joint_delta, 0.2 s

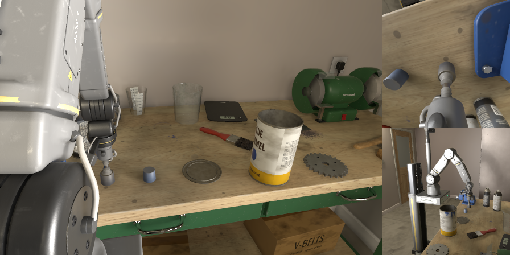R joints 9 34 6 121 -8 26 2, 457 -26 928, 0 0 -100, -1 100 0, 40. Torso joints 580. Base. Camera -134 -110 1357, 87 -21 -45, -22 -98 4

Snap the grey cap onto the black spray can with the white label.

R500502500500500498500500 B500500500
